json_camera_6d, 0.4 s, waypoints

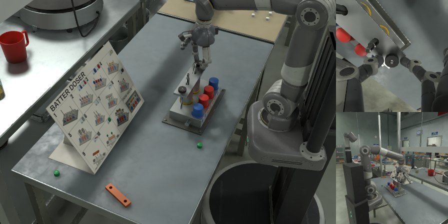R 130 -208 1726, -3 72 69, -36 -65 67, 35, tips 0 -30 176, 30 111 168, 0 28 178, -30 111 167. Base. Camera 2017, 3 -72 -69
{"arm": {"position": [0.130, -0.208, 1.726], "rotation": [-0.934, 0.225, -0.278, -0.356, -0.654, 0.668], "gripper": 0.035, "thumb": [0.000, -0.030, 0.176], "index": [0.030, 0.111, 0.168], "middle": [0.000, 0.028, 0.178], "ring": [-0.030, 0.111, 0.167]}, "base": [0.000, 0.000, 0.000]}

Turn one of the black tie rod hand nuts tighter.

{"arm": {"position": [0.130, -0.209, 1.725], "rotation": [-0.855, 0.338, -0.393, -0.517, -0.603, 0.607], "gripper": 0.037, "thumb": [0.000, -0.031, 0.176], "index": [0.030, 0.124, 0.157], "middle": [0.000, 0.029, 0.178], "ring": [-0.030, 0.124, 0.158]}, "base": [0.000, 0.000, 0.000]}
